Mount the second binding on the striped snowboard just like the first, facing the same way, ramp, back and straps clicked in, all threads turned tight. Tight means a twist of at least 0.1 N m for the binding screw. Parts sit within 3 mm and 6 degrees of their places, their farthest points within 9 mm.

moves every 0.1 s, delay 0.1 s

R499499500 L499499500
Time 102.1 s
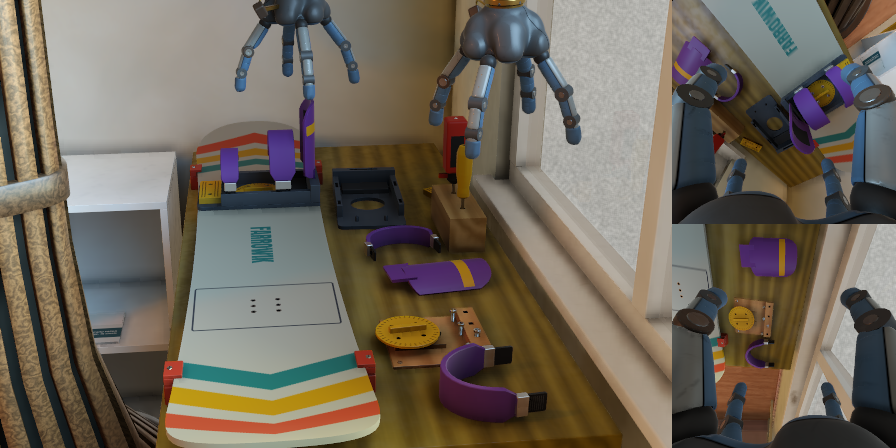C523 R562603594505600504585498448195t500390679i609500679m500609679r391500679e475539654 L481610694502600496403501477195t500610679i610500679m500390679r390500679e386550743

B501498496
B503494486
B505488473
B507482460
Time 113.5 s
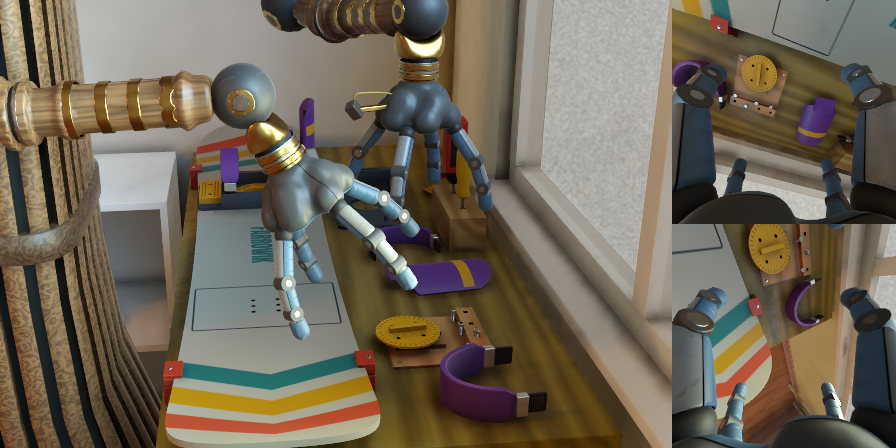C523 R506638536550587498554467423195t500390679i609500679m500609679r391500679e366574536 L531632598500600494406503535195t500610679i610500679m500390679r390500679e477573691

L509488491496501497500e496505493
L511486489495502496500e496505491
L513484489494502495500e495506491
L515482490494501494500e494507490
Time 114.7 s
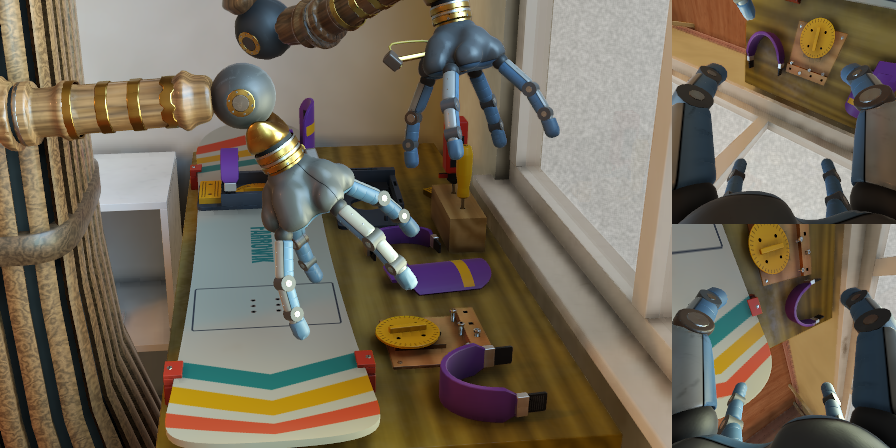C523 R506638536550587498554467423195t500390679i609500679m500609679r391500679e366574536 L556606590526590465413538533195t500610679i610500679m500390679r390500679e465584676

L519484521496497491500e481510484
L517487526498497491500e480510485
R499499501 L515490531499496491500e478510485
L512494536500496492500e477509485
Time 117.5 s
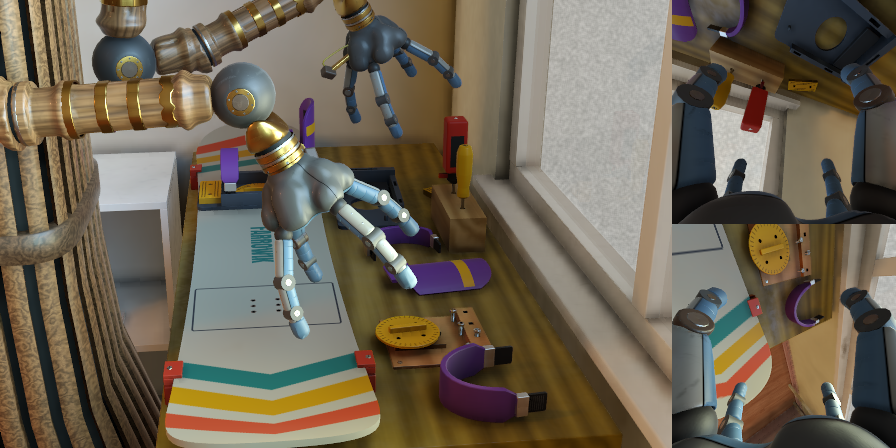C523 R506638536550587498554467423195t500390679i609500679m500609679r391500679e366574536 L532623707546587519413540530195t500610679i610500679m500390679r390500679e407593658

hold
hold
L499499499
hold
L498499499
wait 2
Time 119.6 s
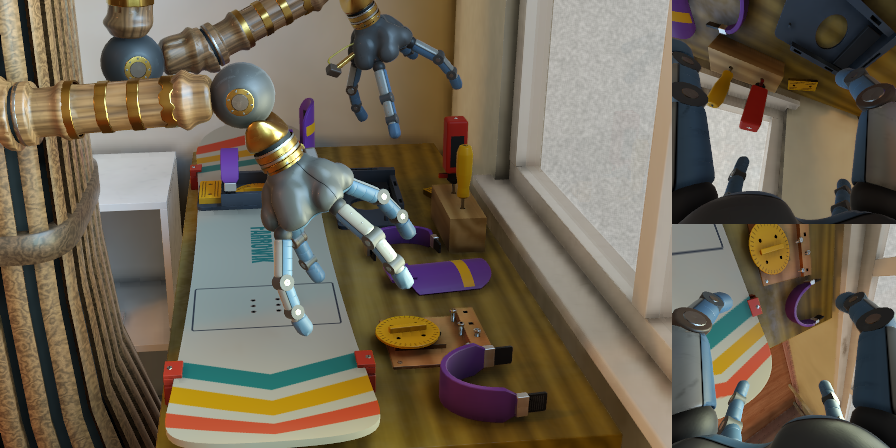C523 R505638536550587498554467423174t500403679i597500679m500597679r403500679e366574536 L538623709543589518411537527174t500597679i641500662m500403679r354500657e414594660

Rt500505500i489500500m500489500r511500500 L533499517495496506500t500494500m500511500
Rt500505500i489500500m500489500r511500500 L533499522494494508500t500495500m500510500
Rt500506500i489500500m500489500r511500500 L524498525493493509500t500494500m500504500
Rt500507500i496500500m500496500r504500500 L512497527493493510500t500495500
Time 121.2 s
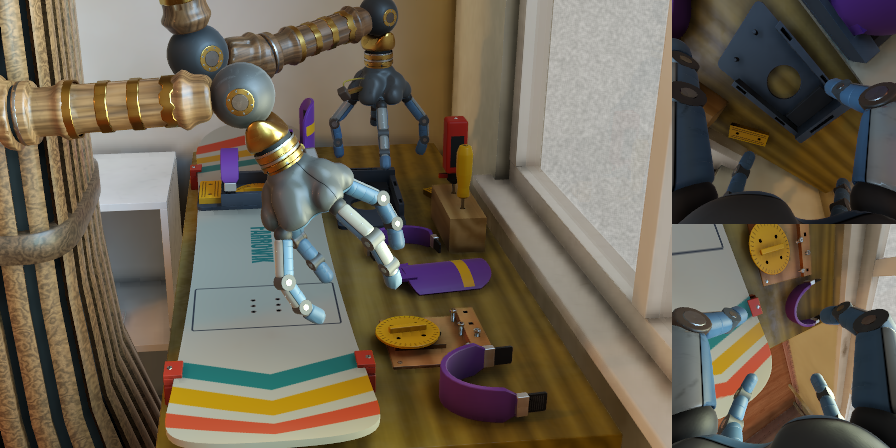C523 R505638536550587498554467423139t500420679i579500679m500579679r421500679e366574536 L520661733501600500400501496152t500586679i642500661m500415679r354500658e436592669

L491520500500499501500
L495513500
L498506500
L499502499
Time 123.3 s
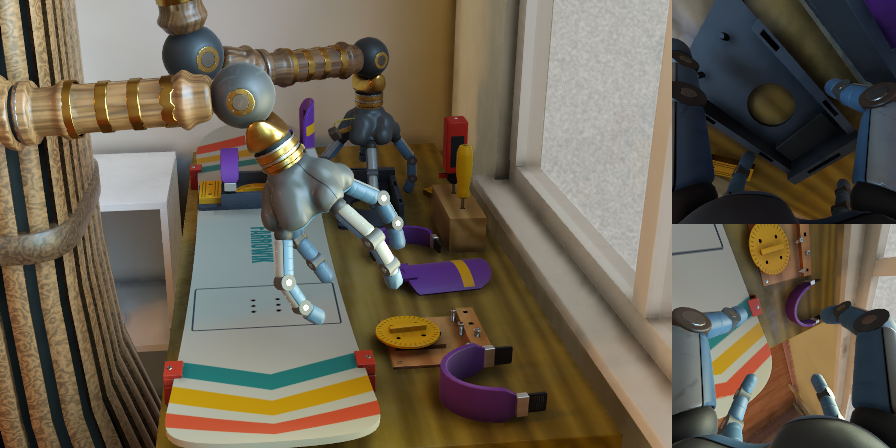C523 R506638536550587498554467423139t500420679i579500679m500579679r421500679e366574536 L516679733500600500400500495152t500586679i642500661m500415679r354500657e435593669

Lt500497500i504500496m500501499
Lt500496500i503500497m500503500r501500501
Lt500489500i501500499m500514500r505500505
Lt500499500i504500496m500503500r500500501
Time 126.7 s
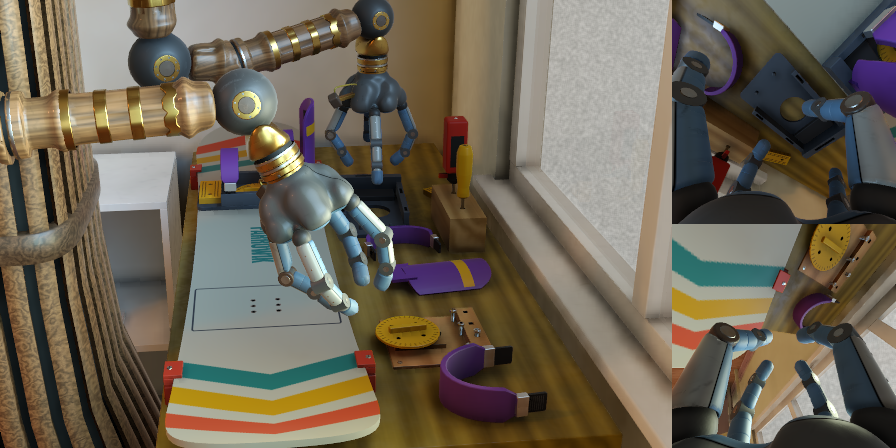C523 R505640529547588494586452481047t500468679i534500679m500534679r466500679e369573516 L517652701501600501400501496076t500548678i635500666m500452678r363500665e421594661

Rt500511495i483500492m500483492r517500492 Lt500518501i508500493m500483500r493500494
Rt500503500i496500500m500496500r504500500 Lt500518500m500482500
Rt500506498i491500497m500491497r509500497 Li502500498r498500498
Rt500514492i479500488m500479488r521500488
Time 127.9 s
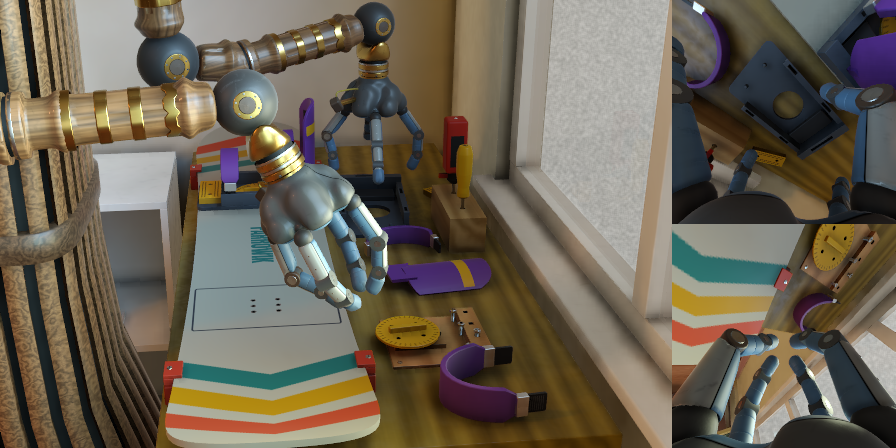C523 R505640529548588494586452481030t500475679i525500679m500525679r475500679e369573516 L518660714500600500400500496138t500579679i646500657m500421679r356500660e428594664

L500519521
L499515511
L499510505
L499505501
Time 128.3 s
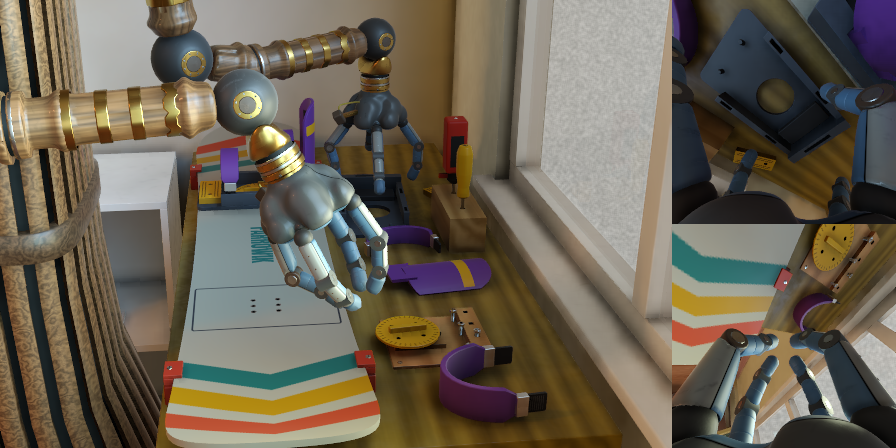C523 R505640529548588494586452481031t500475679i525500679m500525679r475500679e369573516 L518668721500600500400500496138t500579679i646500657m500421679r356500660e431593666

L499501500
hold
hold
Lt500501500m500499500
Lt500507500m500493500
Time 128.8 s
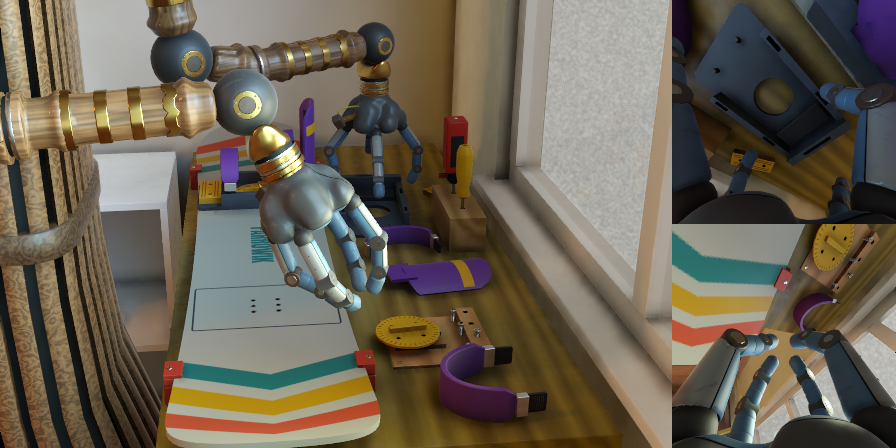C523 R505640529548588494586452481031t500475679i525500679m500525679r475500679e369573516 L518669722500600500400500496138t500579679i646500657m500421679r356500660e431593666

hold
hold
hold
hold
hold
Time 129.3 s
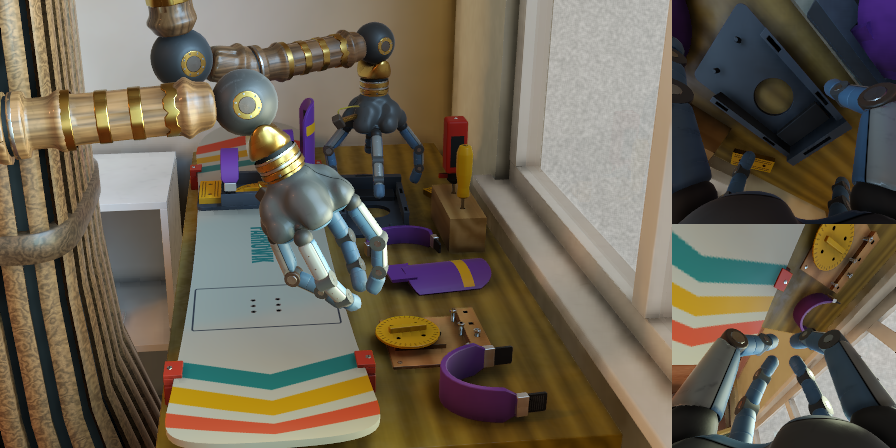C523 R505640529548588494586452481031t500475679i525500679m500525679r475500679e369573516 L518669722500600500400500496151t500585679i646500657m500415679r356500660e431593666

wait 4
L499504500500501500500
L499508500
L498513500
L498516500500500500500
L498516500
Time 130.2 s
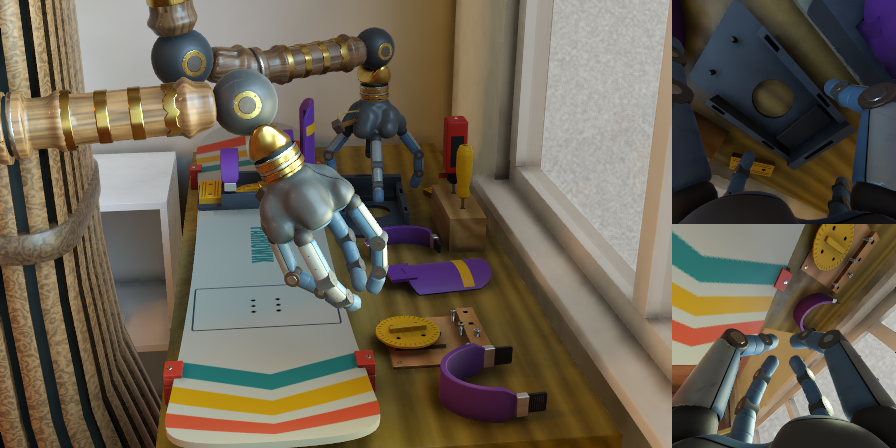C523 R505640529548588494586452481031t500475679i525500679m500525679r475500679e369573516 L518674722500600500400500497151t500585679i646500657m500415679r356500660e431593666

L499515500
L499512499
L499507499
L499503499
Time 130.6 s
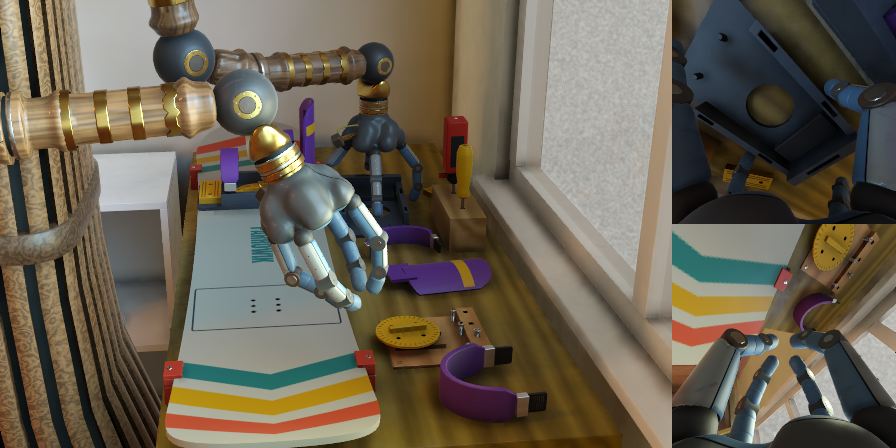C523 R505640529548588494586452481031t500475679i525500679m500525679r475500679e369573516 L518680722500600500400500497151t500585679i646500657m500415679r356500660e432593666

L499501500
hold
Lt500498500m500502500r498500498
Lr496500497
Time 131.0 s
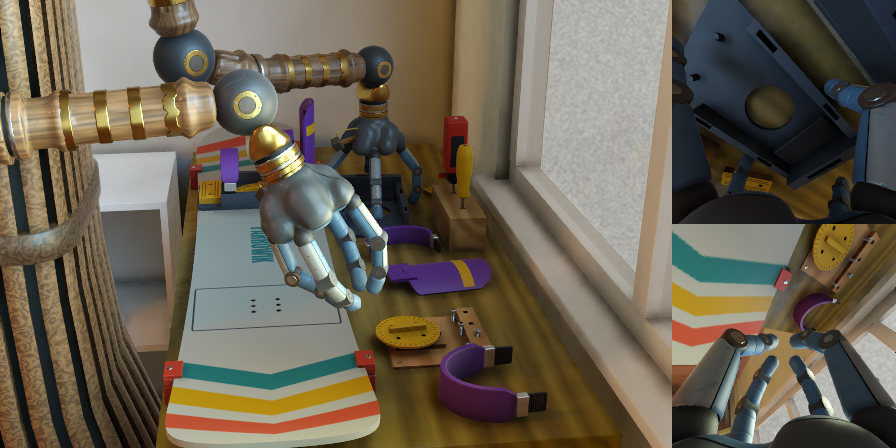C523 R505640529548588494586452481031t500475679i525500679m500525679r475500679e369573516 L518681722500600500400500497150t500585679i646500657m500415679r357500660e432593666

Lt500495500r497500497
Lt500497500m500503500r498500498
Lt500488500i496500504m500517500r504500503
Lt500499500i501500500m500503500r499500500
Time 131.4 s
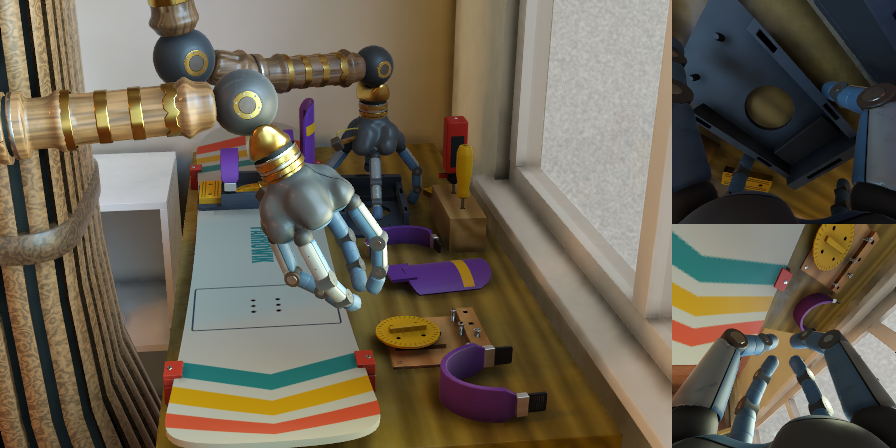C523 R505640529548588494586452481031t500475679i525500679m500525679r475500679e369573516 L518681722500600500400500497138t500579679i645500658m500421679r355500658e432593666

Lt500493500i497500503m500513500r502500502
Lt500502500i501500499m500497500r497500498
Lt500499500m500505500r499500499
Lt500488499i499500500m500519498r503500503
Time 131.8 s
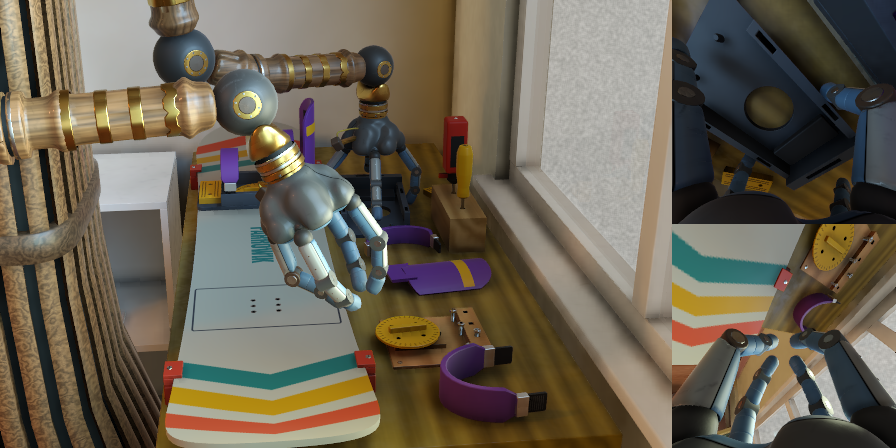C523 R505640529548588494586452481031t500475679i525500679m500525679r475500679e369573516 L518681722500600500400500497137t500579679i643500660m500423679r356500659e432593666

Lt500478498i496500504m500534495r507500506
Lt500470496i493500506m500543491r508500506
Lt500470496i493500505r509500507
Lt500466494i493500505m500546489r508500506
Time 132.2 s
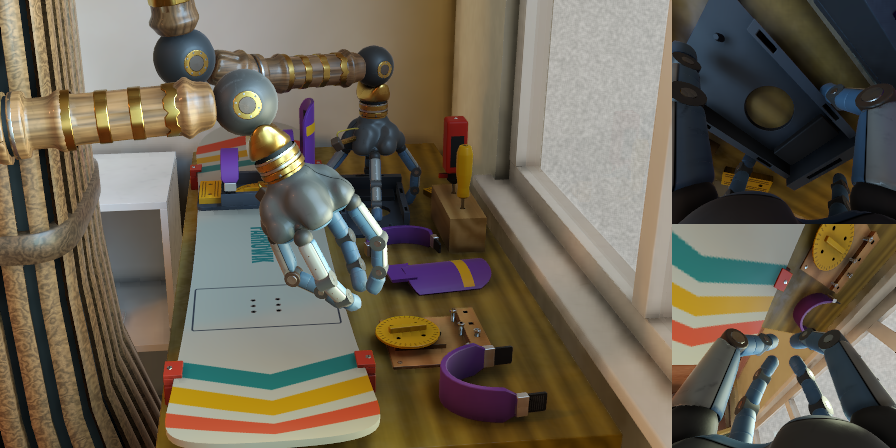C523 R505640529548588494586452481031t500475679i525500679m500525679r475500679e369573516 L518681722500600500400500497133t500578679i636500666m500425679r364500666e432593666

Li493500505r508500505
Li493500505
Lt500467495m500547489r505500503
Li498500501r507500504
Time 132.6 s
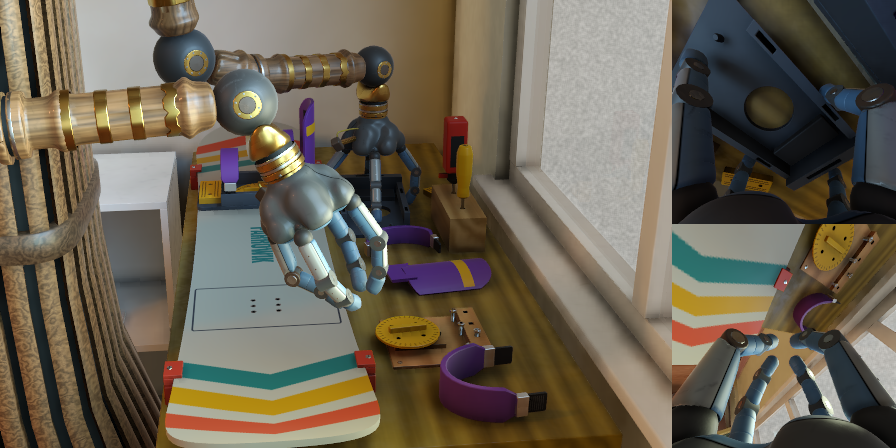C523 R505640529548588494586452481031t500475679i525500679m500525679r475500679e369573516 L518681722500600500400500497133t500577679i628500672m500425679r373500672e432593666

hold
hold
L500496500i498500501r503500502
L501493500i496500502r503500501
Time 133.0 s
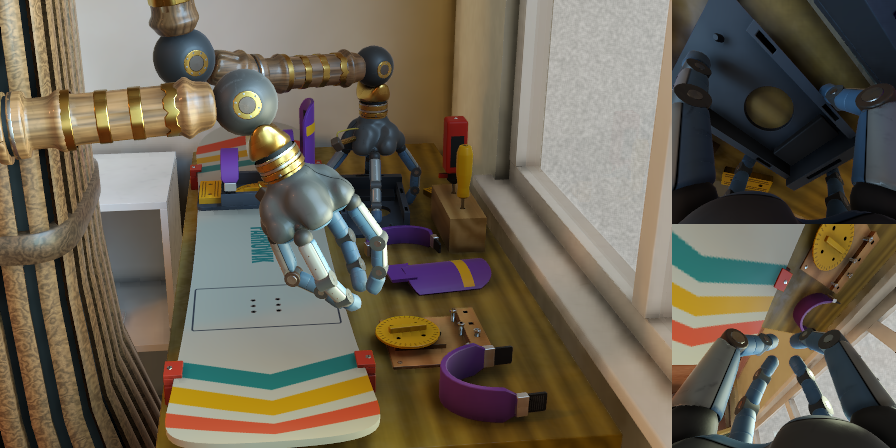C523 R505640529548588494586452481031t500475679i525500679m500525679r475500679e369573516 L518681722500600500400500497133t500577679i627500672m500425679r379500675e432593666

L502487500
L502482500i496500502r501500500
L502482500i496500502r503500501
L502485499
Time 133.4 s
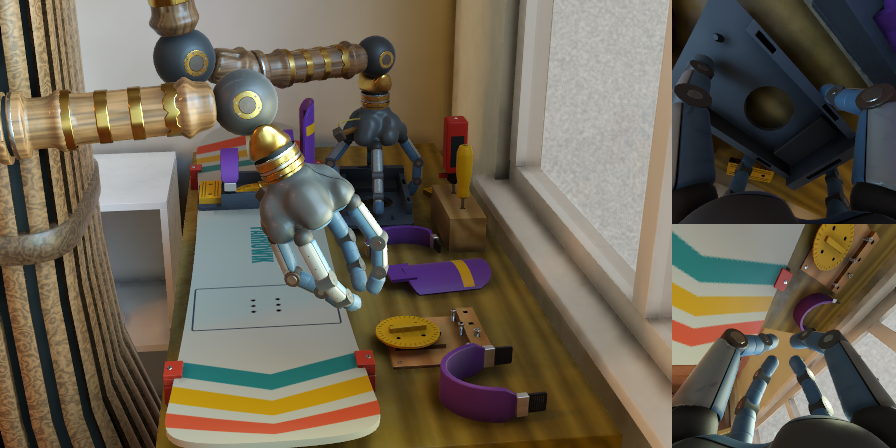C523 R505640529548588494586452481031t500475679i525500679m500525679r475500679e369573516 L519674722500600500400500497133t500577679i622500675m500425679r382500676e432593666

L501490500
Li497500501
L499499500
hold
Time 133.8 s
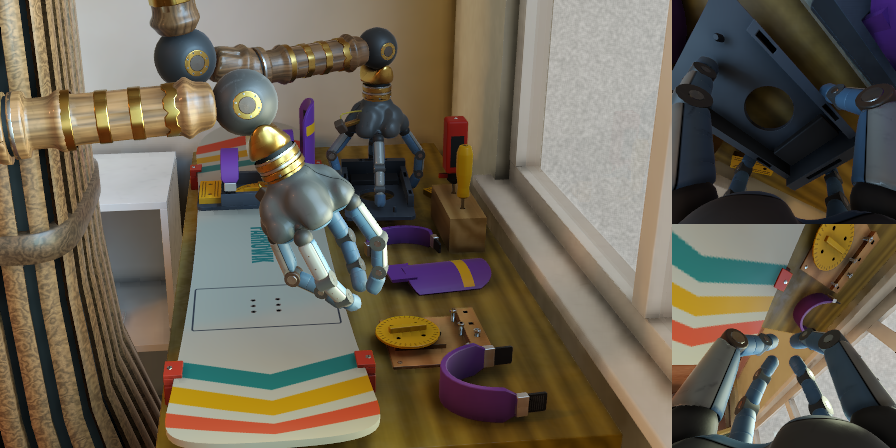C523 R505640529548588494586452481031t500475679i525500679m500525679r475500679e369573516 L520672722500600500400500497133t500577679i618500676m500425679r384500677e432593666

L499498499i497500501
L499495496
L499490493
L499484485
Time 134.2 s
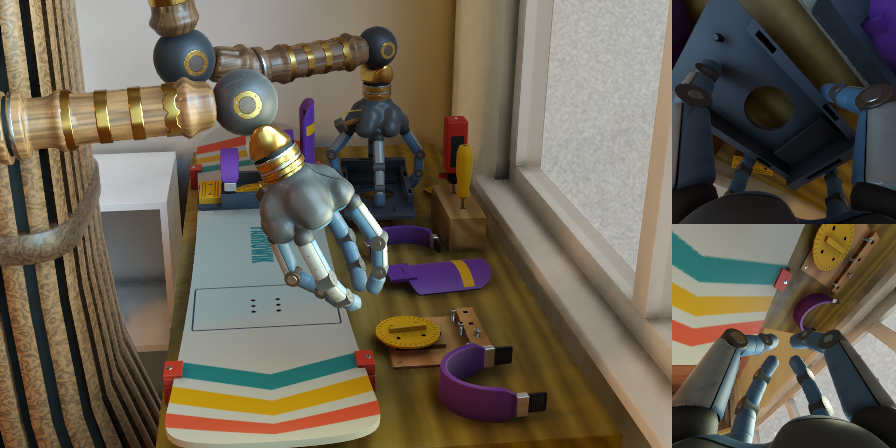C523 R505640529548588494586452481031t500475679i525500679m500525679r475500679e369573516 L519670720500600500400500497133t500577679i616500677m500425679r384500677e431593666

L498480477
L498477467
L497476459
L497476455
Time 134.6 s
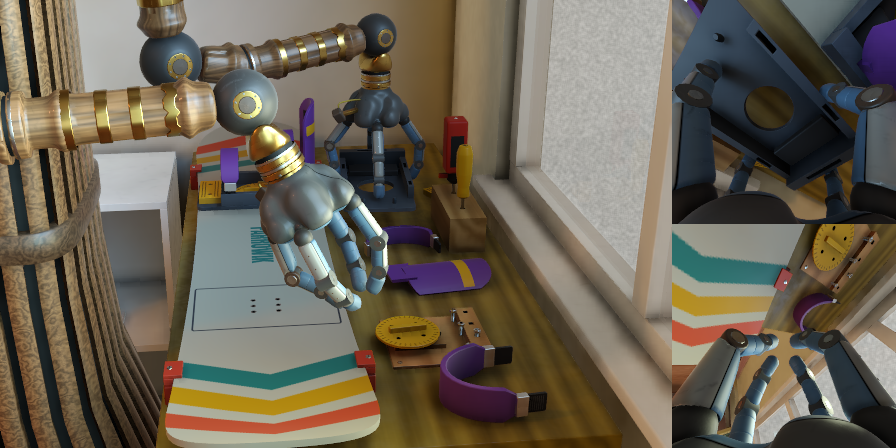C523 R505640529548588494586452481031t500475679i525500679m500525679r475500679e369573516 L518660707500600501400500497133t500577679i616500677m500425679r384500677e424594663

L499478454499501500500
L500482452499504500500
L501487451499505501500
L503492450499507501500
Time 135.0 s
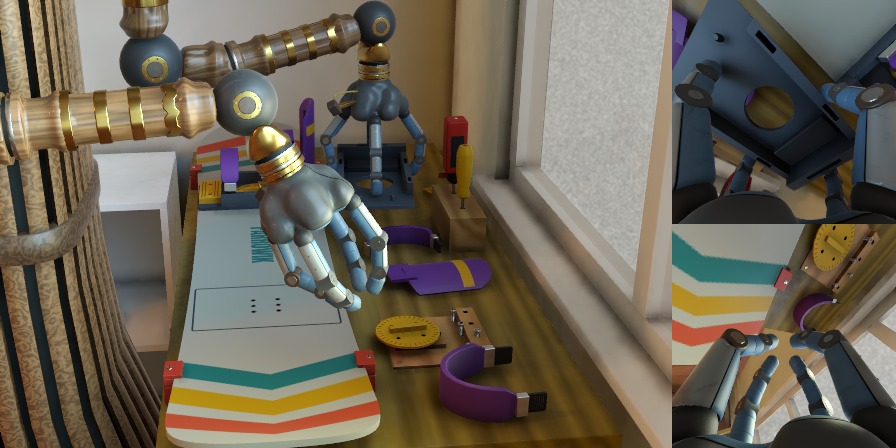C523 R505640529548588494586452481031t500475679i525500679m500525679r475500679e369573516 L517653686500600501400500501133t500577679i616500677m500425679r384500677e417594660

L504495449499509500500
L504498448499510500500
L505499448499511500500
L505499449499511500500
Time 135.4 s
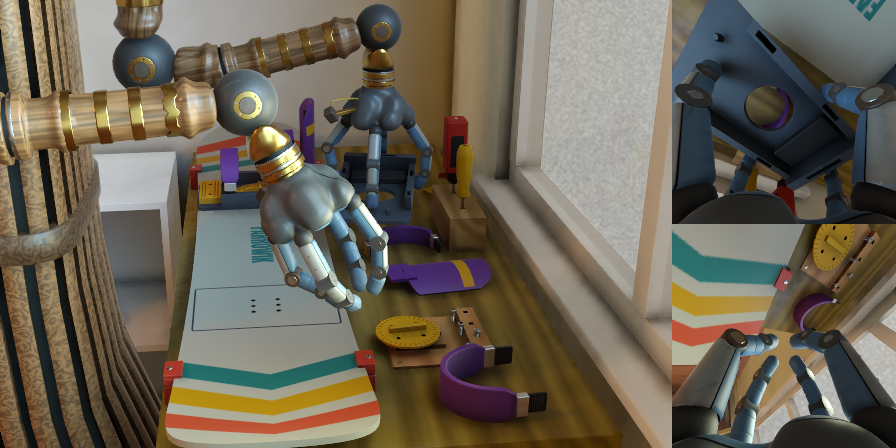C523 R505640529548588494586452481031t500475679i525500679m500525679r475500679e369573516 L518652663500600500401500516133t500577679i616500677m500425679r384500677e416594659

L505499449499511500500
L505499449500511500500
L504499450500511499500
L500500453499512499500
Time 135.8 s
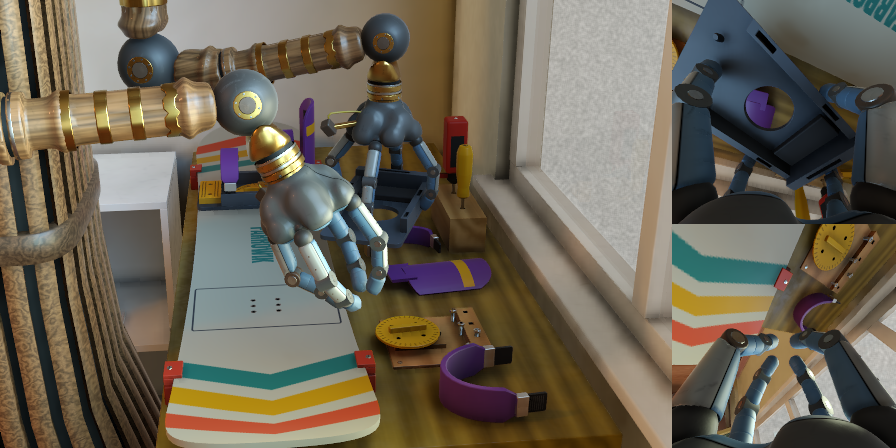C523 R505640529548588494586452481031t500475679i525500679m500525679r475500679e369573516 L520652637500600501406500535133t500577679i616500677m500425679r384500677e418594658

L496500457499513500500
L491501463499514500500
L485503469499515500500
L479505474499516500500
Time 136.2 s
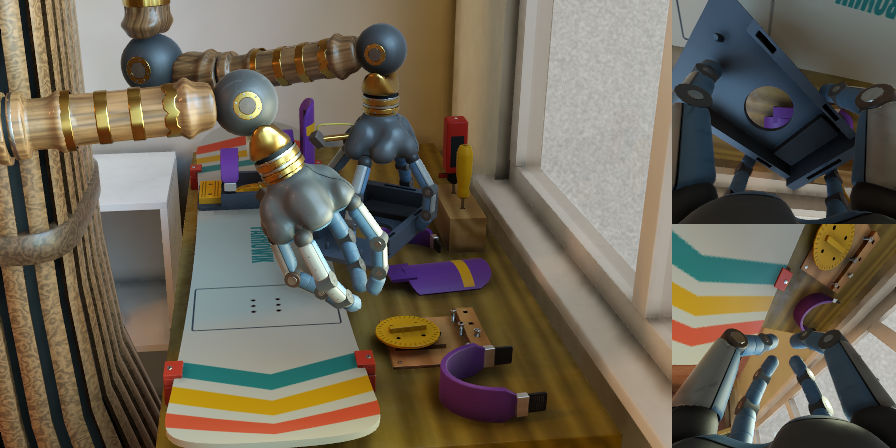C523 R505640529548588494586452481031t500475679i525500679m500525679r475500679e369573516 L514653621500600501416499555133t500577679i616500677m500425679r384500677e418594657

L476505477499517500500
L475506478499518500500
L475506479499518500500
L476506479499517500500
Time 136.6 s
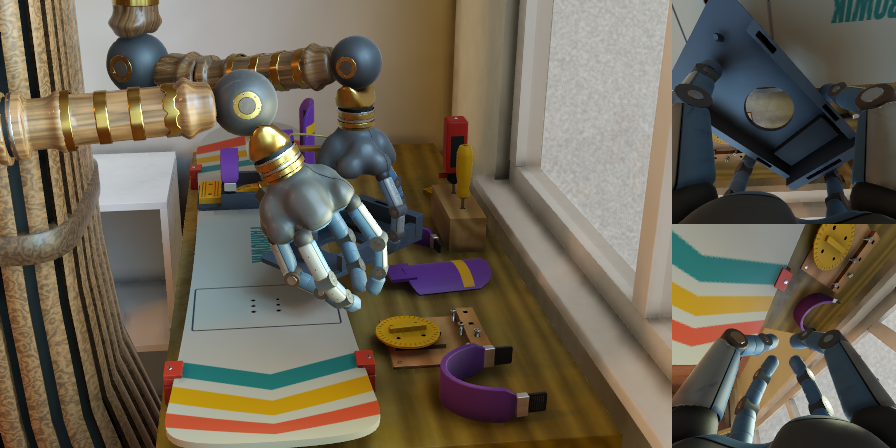C523 R505640529548588494586452481031t500475679i525500679m500525679r475500679e369573516 L503656612500600500435500576133t500577679i616500677m500425679r384500677e411594658

L475506478500517500500
L475505478500517500500
L475505478500518500500
L476506479499518500500
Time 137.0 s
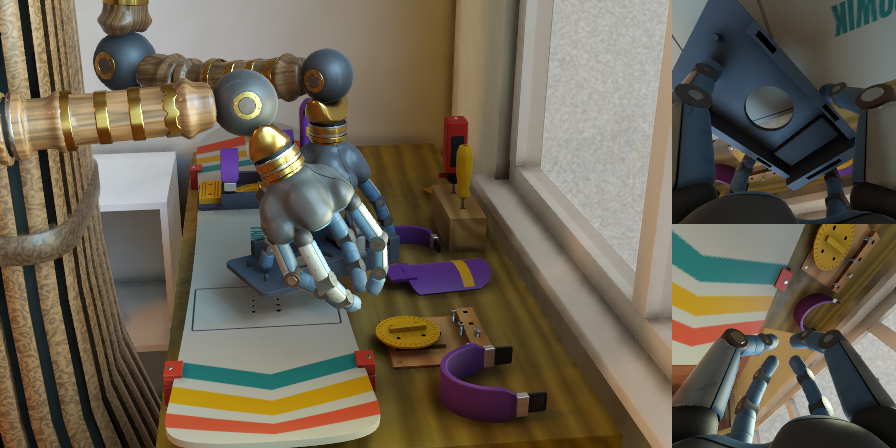C523 R505640529548588494586452481031t500475679i525500679m500525679r475500679e369573516 L493658603500600500455500589133t500577679i616500677m500425679r384500677e406593660

L476506479499517500500
L476506479500516500500
L477507481500516500500
L481509484500513500500
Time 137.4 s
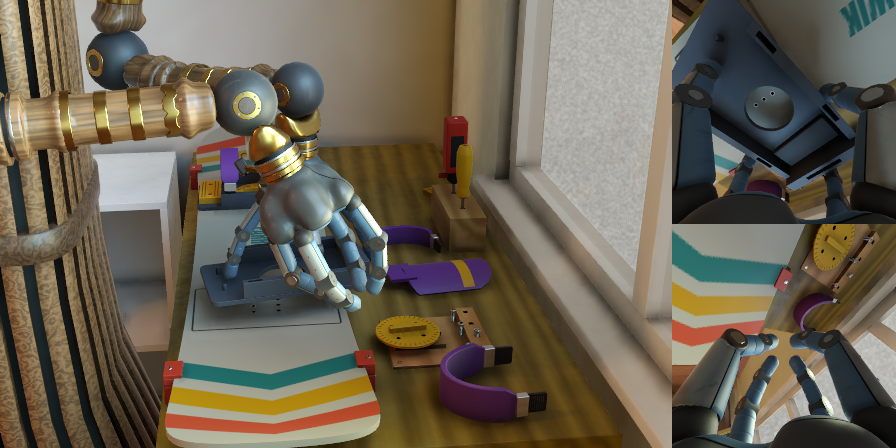C523 R505640529548588494586452481031t500475679i525500679m500525679r475500679e369573516 L483662595500600500479500598133t500577679i616500677m500425679r384500677e403593662

L485511487499510500500
L491510492499506500500
L495509497500503501500
L498506499
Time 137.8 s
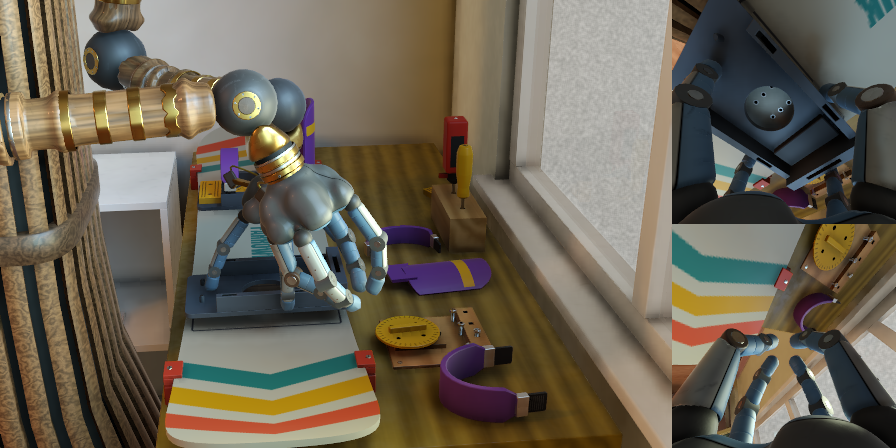C523 R505640529548588494586452481031t500475679i525500679m500525679r475500679e369573516 L478667591500600501490499600133t500577679i616500677m500425679r384500677e403593662

L499503500499501500500
hold
hold
hold
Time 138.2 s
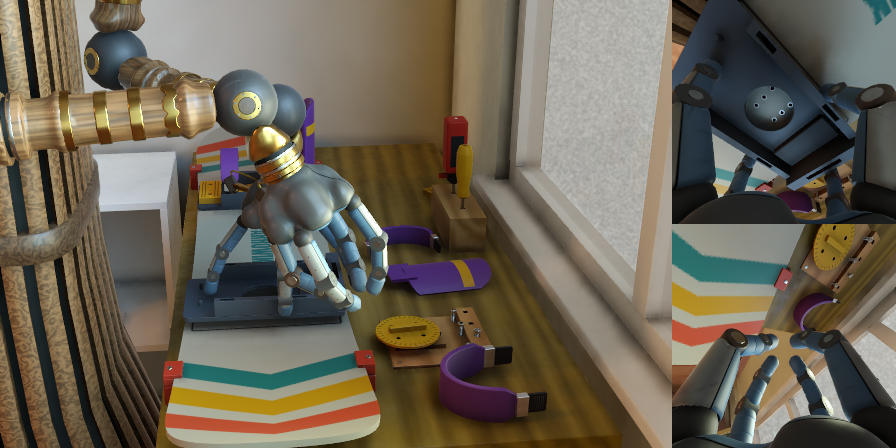C523 R505640529548588494586452481031t500475679i525500679m500525679r475500679e369573516 L478668591500600500491500600133t500577679i616500677m500425679r384500677e403593662

L500499501
hold
L500499502
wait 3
L500501501501500499500
L500504501
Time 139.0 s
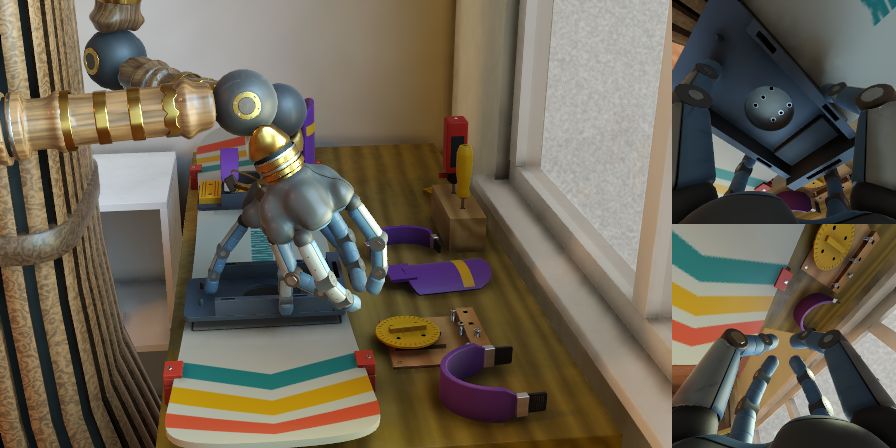C523 R505640529548588494586452481031t500475679i525500679m500525679r475500679e369573516 L478668591500600500491500600133t500577679i616500677m500425679r384500677e402593662

L500506501
L500506502500499500500
L501505502
L500503501
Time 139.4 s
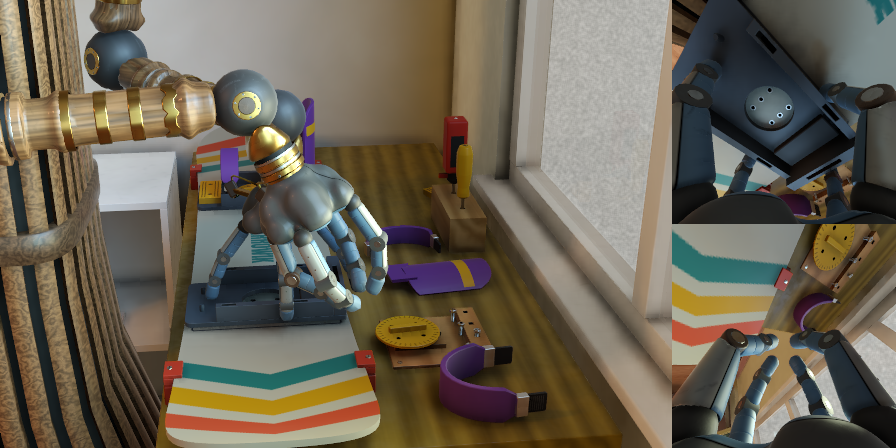C523 R505640529548588494586452481031t500475679i525500679m500525679r475500679e369573516 L478670591500600501490499600133t500577679i616500677m500425679r384500677e403593662

L500502500
hold
L499501501
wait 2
L499502501
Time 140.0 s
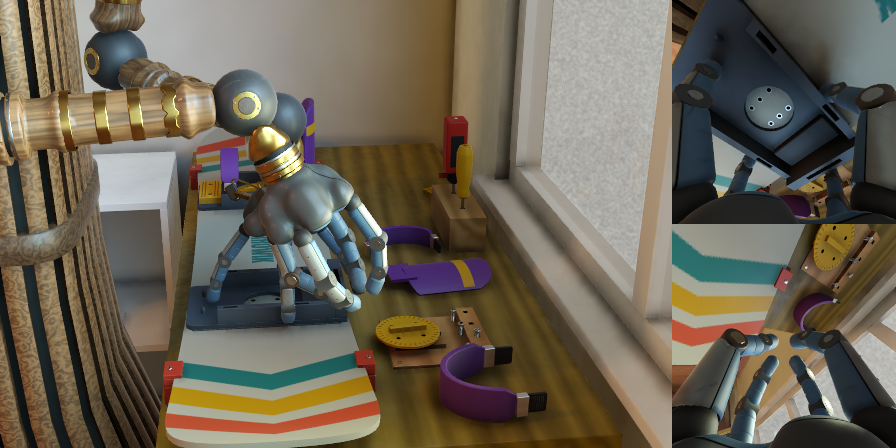C523 R505640529548588494586452481031t500475679i525500679m500525679r475500679e369573516 L478671591501600500490500599133t500577679i616500677m500425679r384500677e403593662

L499502501500500499500
hold
L498503501
hold
hold
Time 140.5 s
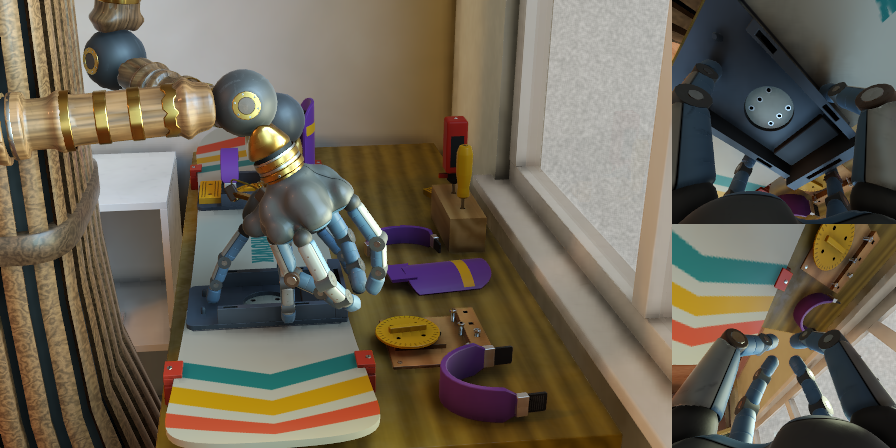C523 R505640529548588494586452481031t500475679i525500679m500525679r475500679e369573516 L478671591502600500490500599133t500577679i616500677m500425679r384500677e402593662

hold
hold
L499503502
L499504502501500500500
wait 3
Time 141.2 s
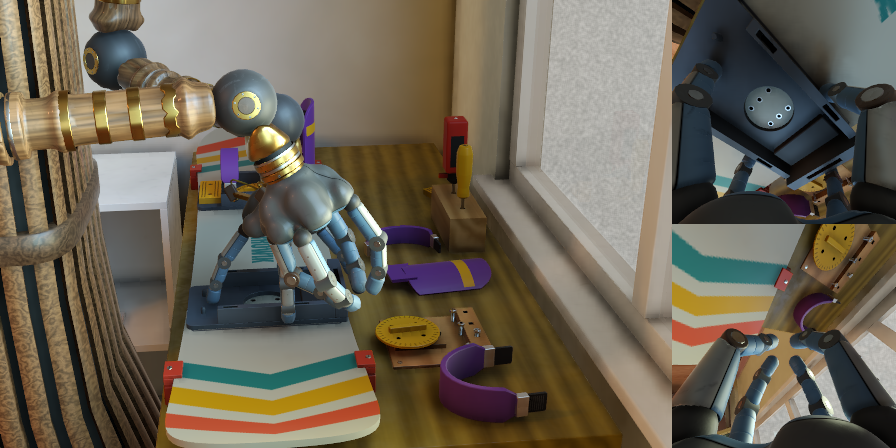C523 R505640529548588494586452481031t500475679i525500679m500525679r475500679e369573516 L478671591502600500490500599133t500578679i616500677m500425678r384500677e402593662

L498505501500500499500
hold
hold
hold
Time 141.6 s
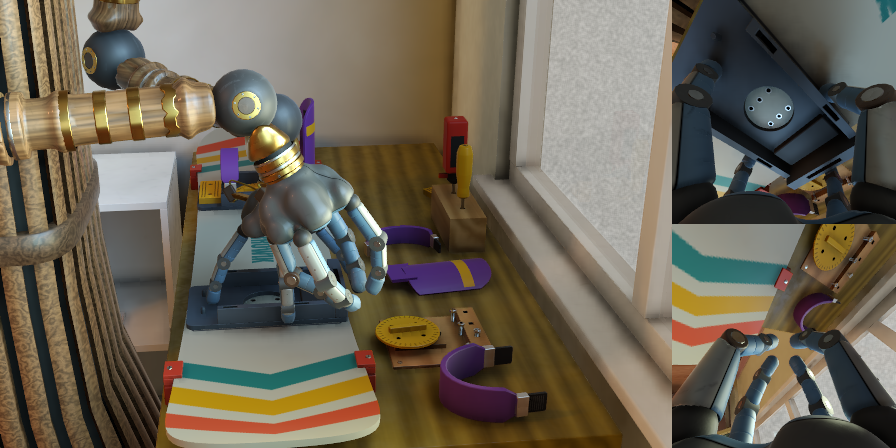C523 R505640529548588494586452481031t500475679i525500679m500525679r475500679e369573516 L478671591503600500490500599133t500578679i615500677m500425678r385500677e402592663

Lt500473496i499500501m500538493r502500501
Lt500480498i498500501m500528497r503500501
Lt500486499m500519499
Lt500490500m500514500r501500500
Lt500492500m500511500r499500500
Lt500494500i502500499m500509500r497500499
Lt500495500i505500497m500507500r494500497
Lt500496500i509500496m500506500r491500495
L499505501i506500497m500504500r493500496
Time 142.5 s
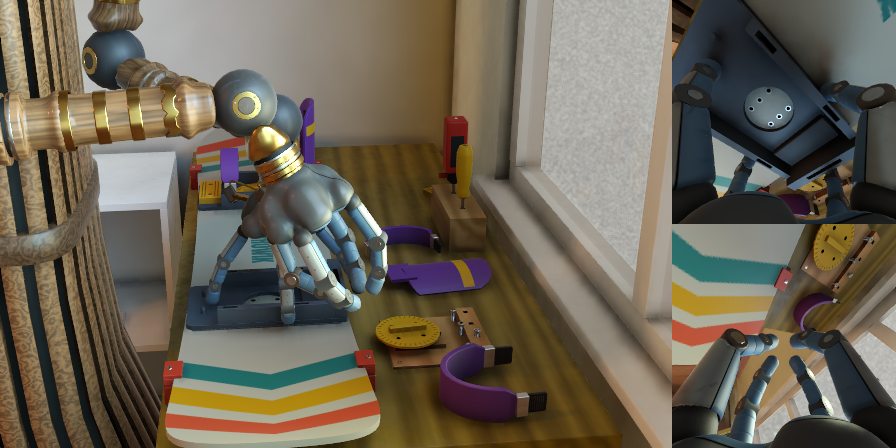C523 R505640529548588494586452481031t500475679i525500679m500525679r475500679e369573516 L478672591503600500490500599136t500579679i619500675m500423678r381500675e402593663

Lt500499500i499500501m500502500r501500501
Lt500501500i493500503m500500501r506500504
Li494500503m500499500
Lt500502500m500499500r504500502
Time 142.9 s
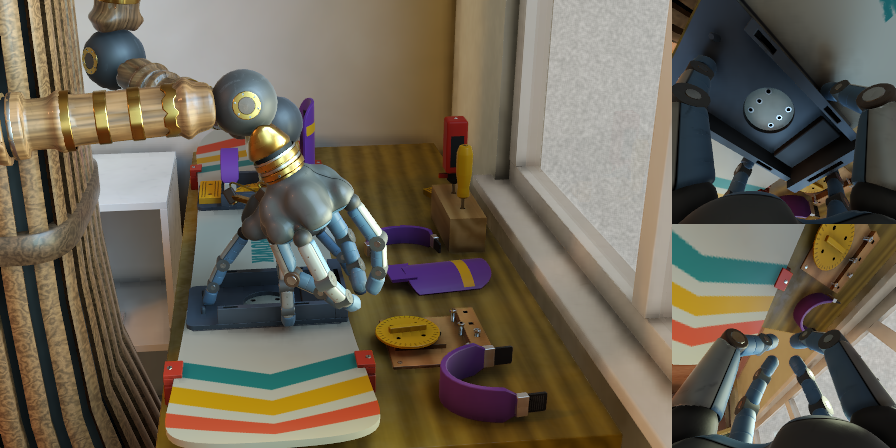C523 R505640529548588494586452481031t500475679i525500679m500525679r475500679e369573516 L478672591502600500490500599138t500580679i620500675m500422679r383500677e402593662

Lt500502501m500498500
Lt500508501i501500500m500494500r495500497
Lt500510500i507500496m500488500r483500491
Lt500509500i522500486r483500490
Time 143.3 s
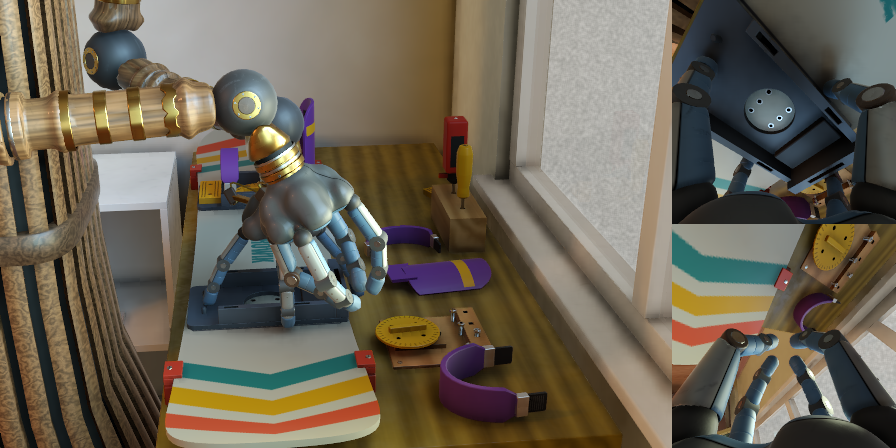C523 R505640529548588494586452481031t500475679i525500679m500525679r475500679e369573516 L478673591502600500490500599156t500589679i624500673m500413679r374500672e402593662

Lt500505499i523500484r484500490
Li519500486r486500489
Lt500499499i508500493r488500491
Lt500498500i503500498r492500493
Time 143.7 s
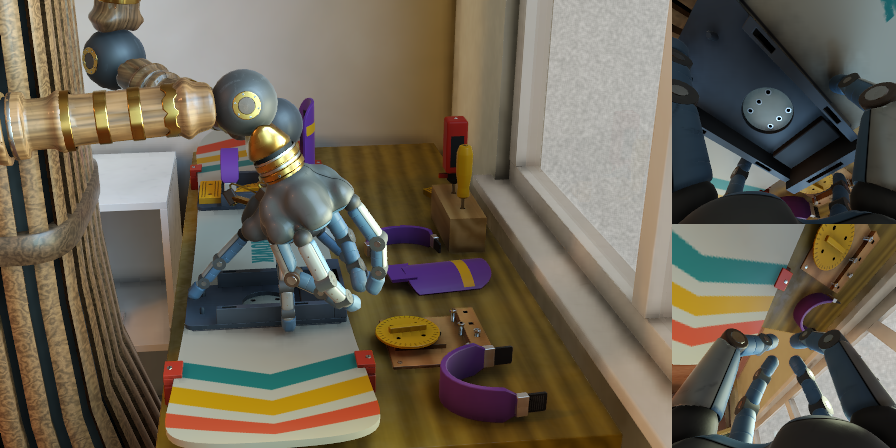C523 R505640529548588494586452481031t500475679i525500679m500525679r475500679e369573516 L478673591503600500490500599163t500592679i646500658m500410679r358500661e402593663

L499500501
hold
hold
R502499505500501502500 L500494501i502500498r497500497
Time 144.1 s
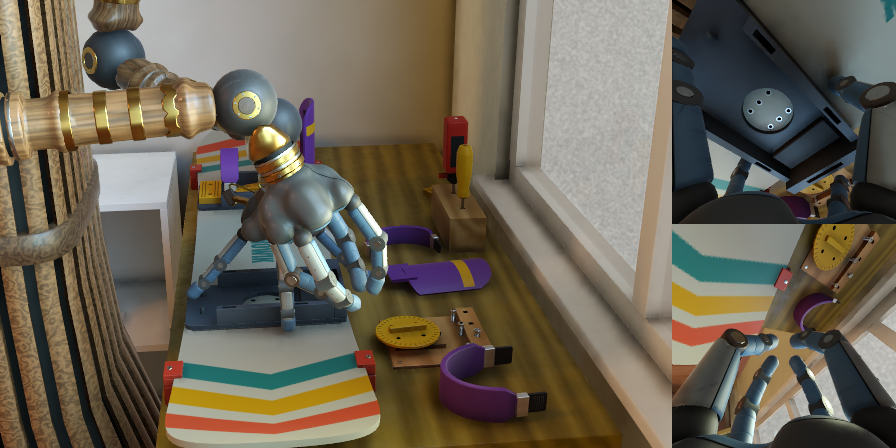C523 R505640529547588494586452481031t500475679i525500679m500525679r475500679e369573516 L478673591503600500490500599161t500591679i644500659m500410679r360500663e402592663

R504499511501502504500 L499488501r497500498
R508499519503504506500 L500481502
R511499526503506508500 L500476503500499499500r495500496
R515499535503507510500 L500474508499497497500r496500496
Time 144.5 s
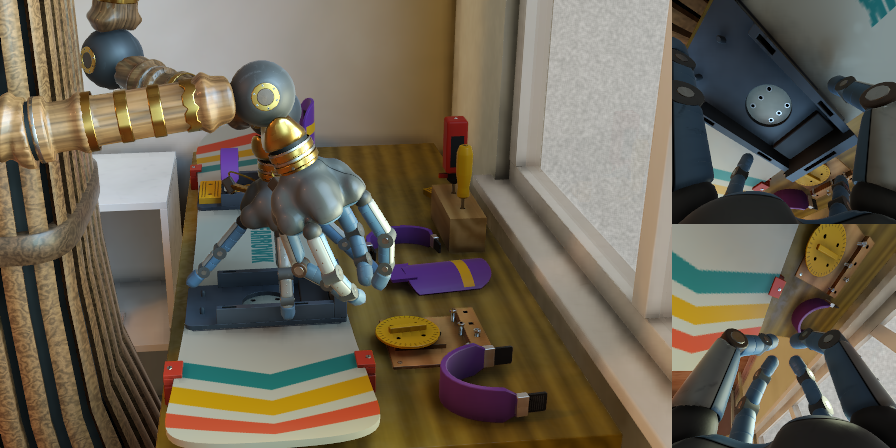C523 R508640537540592495588460474031t500475679i525500679m500525679r475500679e378580521 L478665592503600500489500599161t500591679i644500659m500410679r357500660e400592663

R518500541504508512500 L501475513497495495500r497500497
R519499544504509513500 L502481519496493493500r497500497
R519501545503508512500 L501487523495492490500r495500496
R518507542503507511500 L501490527494490489500
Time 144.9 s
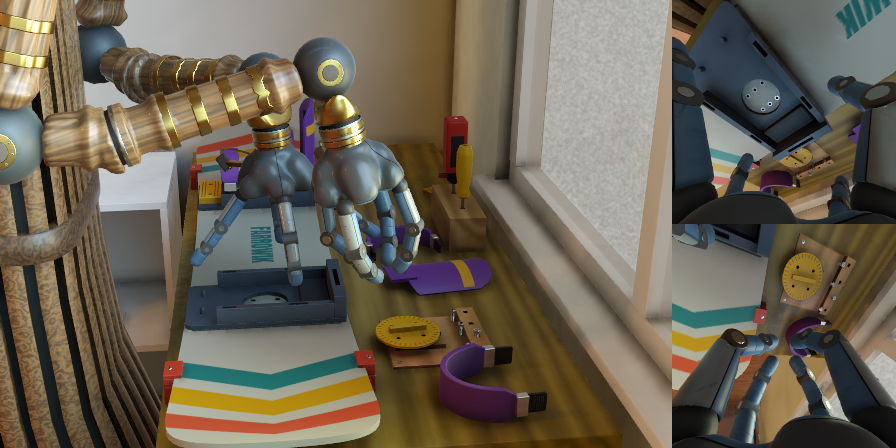C523 R517641555523597497589478461031t500475679i525500679m500525679r475500679e402590531 L480656599514599495480508598161t500591679i644500659m500410679r356500660e389589668

R515513538503507511500 L501492529493489488500r498500498
R513522532502507510500 L501493529492489488500
R511530527502506508500 L501493529492489488500
R509536522502505507500 L502493529492489489500
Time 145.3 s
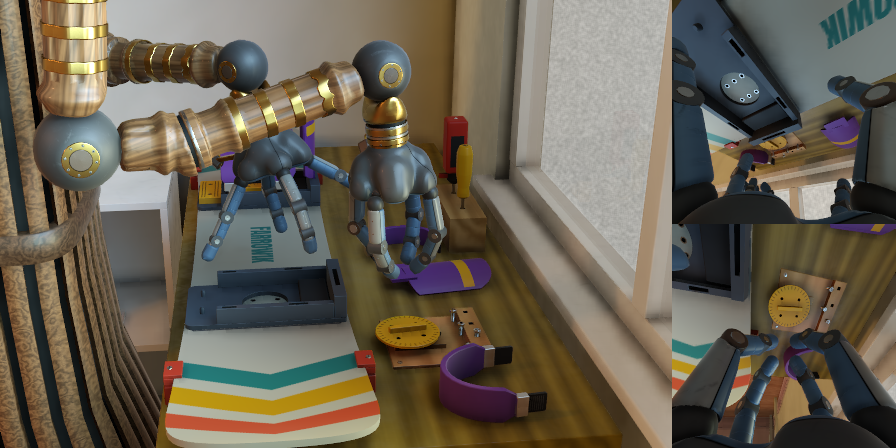C523 R524651569508600498587492451031t500475679i525500679m500525679r475500679e421594537 L482653612531594486467525591161t500591679i644500659m500410679r354500658e370581674

R507538517501504506500 L502493530492489490500
R504535511501503504500 L502493532492488492500
R503528507501502502500 L502492533493486493500
R501519503 L503492534494485495500
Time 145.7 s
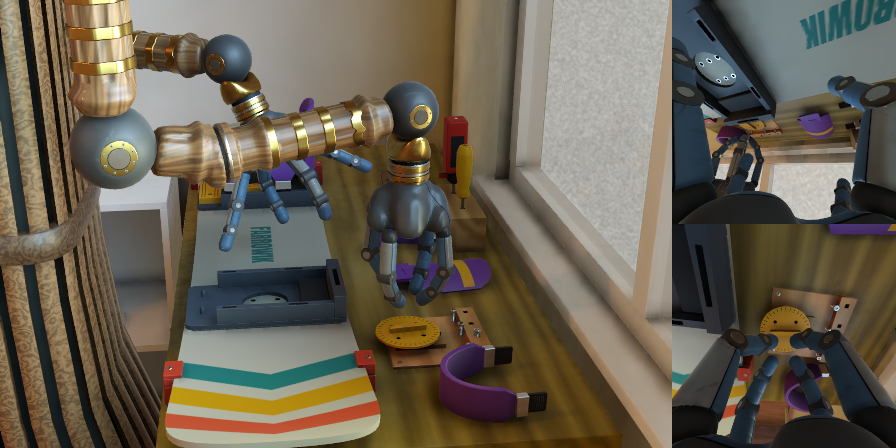C523 R527667575500600499584500446031t500475679i525500679m500525679r475500679e429594540 L485649628546587482452541577161t500591679i644500659m500410679r354500658e357573677

R499511501501500500500 L503491535495485497500
R498505500 L504491536496484500500
L504490537498483502500
L504490537499483502500
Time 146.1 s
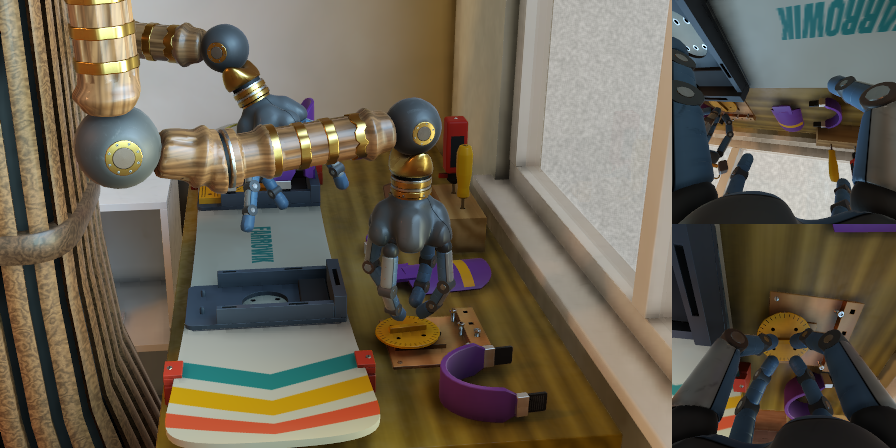C523 R526669576500600500584500446031t500475679i525500679m500525679r475500679e429594540 L488645642549586488436545563161t500591679i644500659m500410679r354500658e352571672

L505491536499484502500
L505491532500485503500
L503492527500487502500
L502495520500491501500e505504486
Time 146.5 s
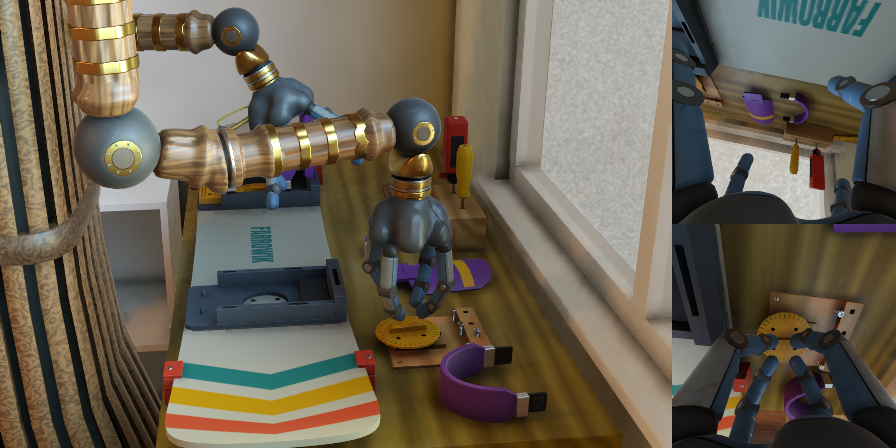C523 R526669576500600500584500446031t500475679i525500679m500525679r475500679e429594540 L490641657548588498422543546161t500591679i644500659m500410679r354500658e353572666

L501496513501494501500e504503490
L500497506
L500499501500499500500
hold
